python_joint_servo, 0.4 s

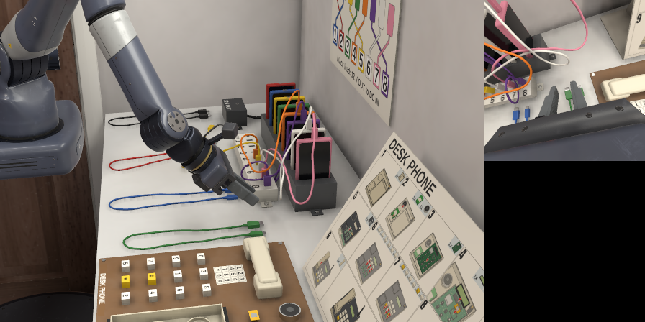R joints 49 54 90 85 34 -125, 516 -332 877, 71 3 -70, 3 -100 -1, 26. Torso joints 532. Base. Camera 312 -1496 1535, 14 88 -44, 99 -17 -1
arm.servo_j([0.850, 0.945, 1.573, 1.489, 0.587, -2.177])
arm.gripper.move(0.026)
torso.move(0.532)
base.move(0.000, 0.000, 0.000)

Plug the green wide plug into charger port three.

arm.servo_j([0.849, 0.966, 1.572, 1.520, 0.585, -2.214])
